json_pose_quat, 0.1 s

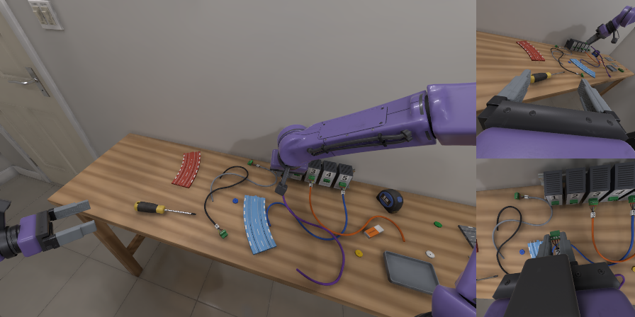R 535 -285 945, 43 -20 -88, -44 -90 -1, 19. L 529 280 941, 38 -90 -22, -89 -42 19, 94. Base. Camera 131 -22 1416, 72 -20 -67, -27 -96 0
{"right": {"position": [0.535, -0.285, 0.945], "rotation": [0.049, 0.945, -0.220, 0.237], "gripper": 0.019}, "left": {"position": [0.529, 0.280, 0.941], "rotation": [0.395, 0.692, -0.364, 0.483], "gripper": 0.094}, "base": [0.000, 0.000, 0.000]}

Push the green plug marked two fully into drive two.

{"right": {"position": [0.539, -0.323, 0.891], "rotation": [0.069, 0.931, -0.265, 0.242], "gripper": 0.000}}
